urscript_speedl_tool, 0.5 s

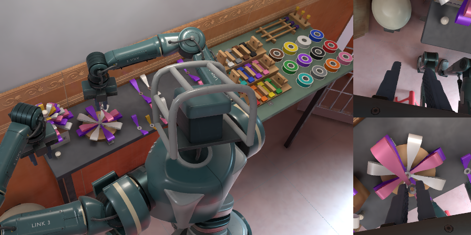R -156 1045 827, 1 100 0, 96 -1 28, 13. L -299 994 575, 0 100 1, 82 0 57, 35. Base. Camera 1943, 9 79 60, 99 -11 0

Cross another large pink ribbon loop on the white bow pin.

speedl(in_tool([-0.010, -0.018, 0.000, 0.01, -0.01, 0.00]), a=5) # right
rq_move(228) # right
speedl(in_tool([0.000, 0.000, 0.000, 0.00, 0.00, 0.00]), a=5) # left
rq_move(175) # left
set_base([0.000, 0.000, 0.000])
